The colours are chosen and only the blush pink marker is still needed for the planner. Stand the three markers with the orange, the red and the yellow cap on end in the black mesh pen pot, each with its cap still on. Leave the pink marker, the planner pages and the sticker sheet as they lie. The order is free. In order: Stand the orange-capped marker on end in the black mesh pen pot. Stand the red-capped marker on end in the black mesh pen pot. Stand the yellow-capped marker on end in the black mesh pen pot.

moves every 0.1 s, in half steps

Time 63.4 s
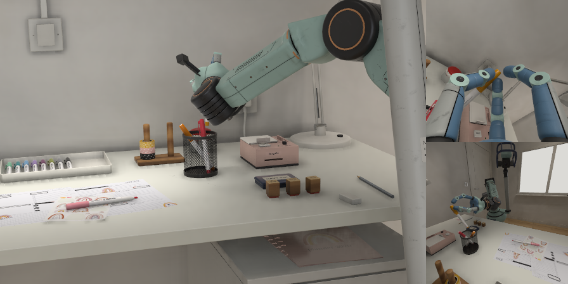C512 R497549664500487599595470496013t500488646i517510647m490507649e562520553

R517502514508518505500
R506500505
R500500500502500500500
hold
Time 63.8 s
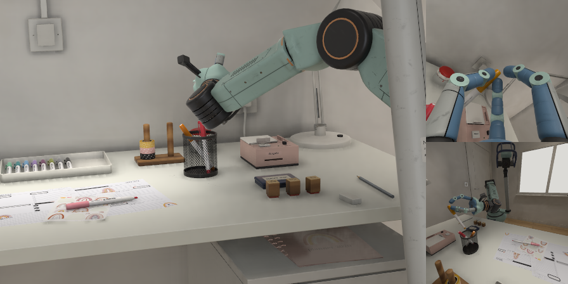C512 R499549665505485599596472491013t500488646i517510647m490507649e560524555

hold
hold
R496512496
R493528489500502500500
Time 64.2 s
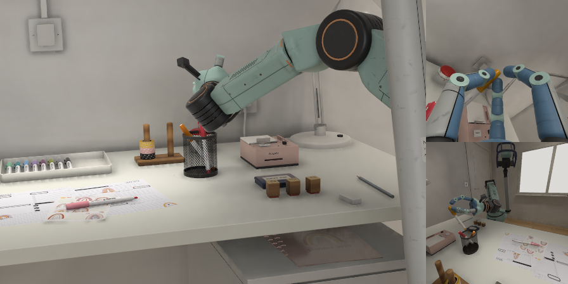C512 R499551664505485599596472491013t500488646i517510647m490507649e559525555

R489542485
R490548483
R490556481
R490558481
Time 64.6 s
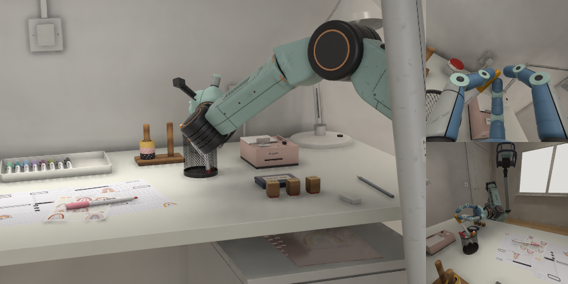C512 R496562660506485599595472490013t500488646i517510647m490507649e556529555

R490554481
R492546483
R493536487
R495526493
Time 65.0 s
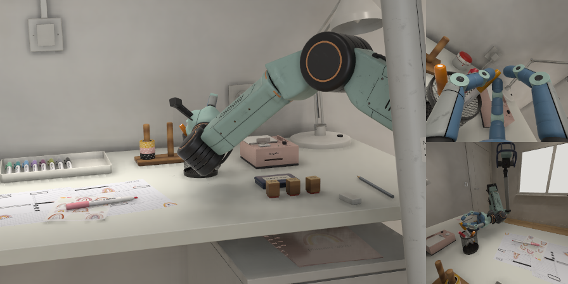C512 R495571657506485599595472490013t500488646i517510647m490507649e553534556

R498514496
R500506498
R500500500
hold
hold
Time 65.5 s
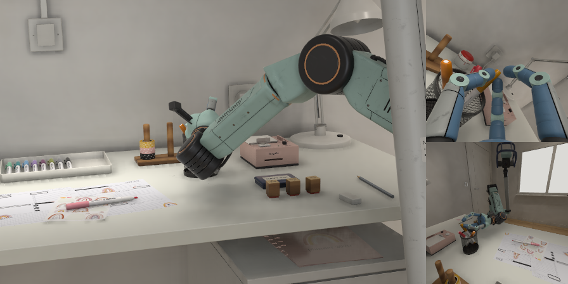C512 R494573657506485599595472490013t500488646i517510647m490507649e552535556

Rt500501500m501499498
Rt500501500m500500499
Rt500499500i501501500m499500500
Rt500497499i503502500m498501500
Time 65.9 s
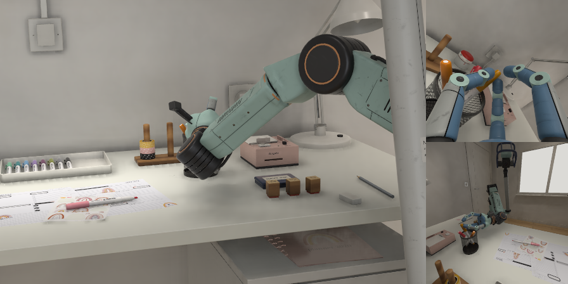C512 R494573657506485599595472490016t500487647i517511647m488508649e552535556

Rt500495499i505503500m496502500
Rt500483500i514508500m483509498
Rt500475500i523513500m475513498
Rt500475500i520511500m477512498
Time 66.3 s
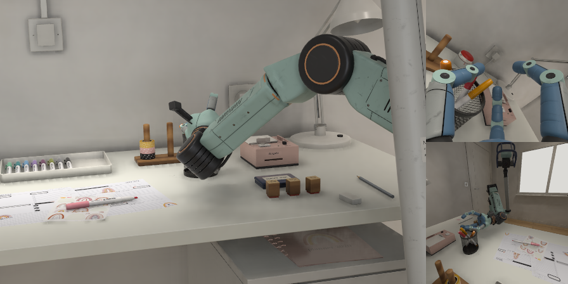C512 R494573657506485599595472490057t500465647i535520647m470517647e552535556

Rt500485500i510505500
Ri501500500m494503500
R500498500
R500486500
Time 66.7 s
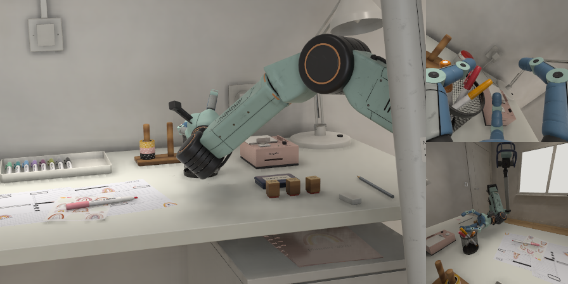C512 R494572657506485599595472490074t500455647i539523647m461522647e552534556

R500472498
R499454492
R498438484
R497426468
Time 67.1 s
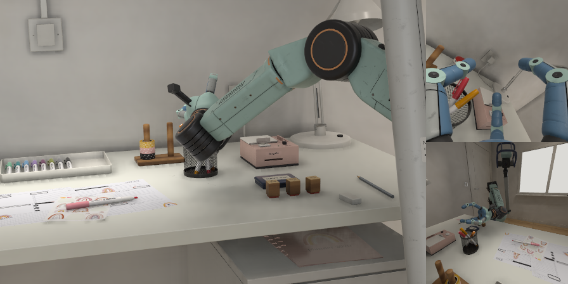C512 R494561654506485599595472490074t500455647i539522647m461522647e554529553

R497426451
R496440435
R493456427
R494474435
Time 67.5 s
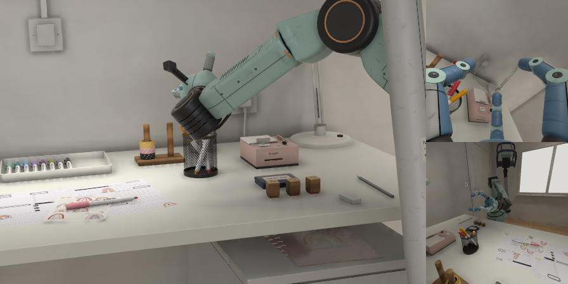C512 R493549639505485599596472490074t500455647i539522647m461522647e558517545

R497486449
R497494472
hold
R500502500
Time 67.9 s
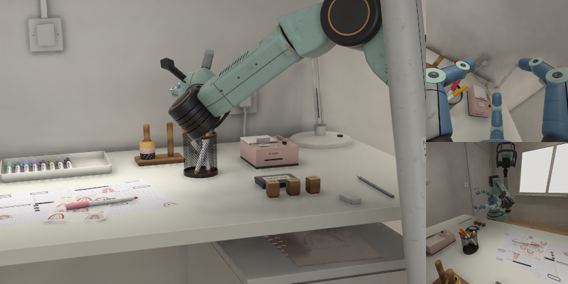C512 R493548634506485599595472490074t500455647i539522647m461522647e559514542

hold
hold
hold
hold
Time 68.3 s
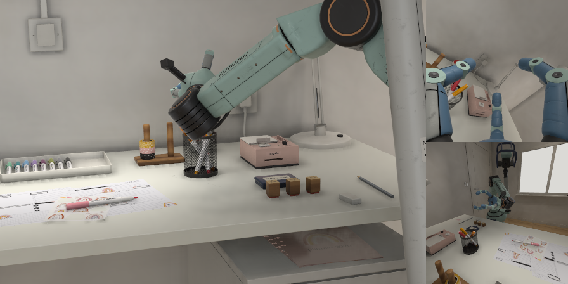C512 R493548634506485599595472490074t500455647i539522647m461522647e558514542

hold
hold
hold
hold
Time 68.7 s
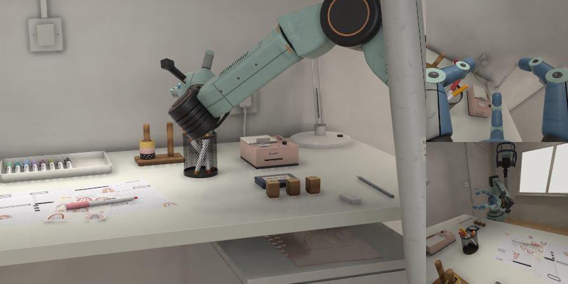C512 R493548634506485599595472490074t500455647i539522647m461522647e558514542

done
